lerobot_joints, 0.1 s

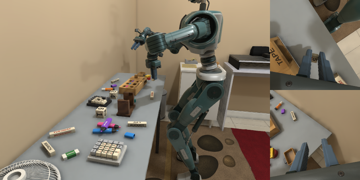R joints 30 41 -6 98 -100 83 -37, 535 -265 209, 43 63 -64, 82 -57 0, 29. L joints 75 49 -97 128 -102 77 -57, 300 138 76, -11 -10 -99, -68 74 0, 15. Torso joints 394. Base. Camera 163 1322 426, 21 -91 -35, -98 -22 0
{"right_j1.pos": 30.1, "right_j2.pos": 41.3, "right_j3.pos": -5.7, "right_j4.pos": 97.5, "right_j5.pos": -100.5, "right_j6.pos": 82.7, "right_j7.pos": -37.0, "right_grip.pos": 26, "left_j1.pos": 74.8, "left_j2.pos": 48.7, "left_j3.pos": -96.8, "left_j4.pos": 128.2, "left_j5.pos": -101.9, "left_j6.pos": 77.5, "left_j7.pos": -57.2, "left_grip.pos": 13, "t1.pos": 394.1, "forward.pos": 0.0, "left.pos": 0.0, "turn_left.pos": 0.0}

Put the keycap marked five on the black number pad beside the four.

{"right_j1.pos": 30.1, "right_j2.pos": 41.3, "right_j3.pos": -5.7, "right_j4.pos": 97.6, "right_j5.pos": -100.5, "right_j6.pos": 82.8, "right_j7.pos": -36.9, "right_grip.pos": 26, "left_j1.pos": 75.5, "left_j2.pos": 51.7, "left_j3.pos": -95.0, "left_j4.pos": 128.3, "left_j5.pos": -100.4, "left_j6.pos": 78.0, "left_j7.pos": -50.9, "left_grip.pos": 9, "t1.pos": 394.1, "forward.pos": 0.0, "left.pos": -0.1, "turn_left.pos": 0.0}
